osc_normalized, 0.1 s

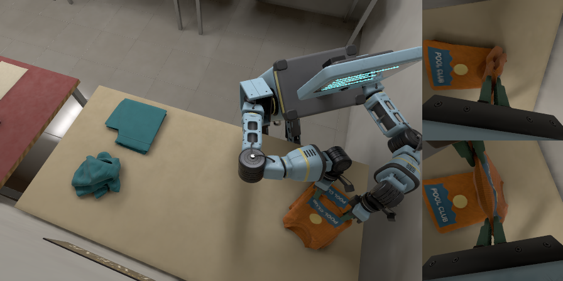R 494 -111 192, 35 -19 -92, 49 -80 35, 7. L 600 -45 192, 11 -34 -93, 50 -79 35, 7. Base. Camera 664 -571 1239, -45 8 -89, 24 97 -3

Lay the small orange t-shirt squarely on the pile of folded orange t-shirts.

[-0.027, 0.044, -0.040, 0.019, 0.006, -0.001, 0.92, -0.026, 0.040, -0.041, 0.005, 0.004, 0.000, 0.89, 0.000, 0.000, 0.000]
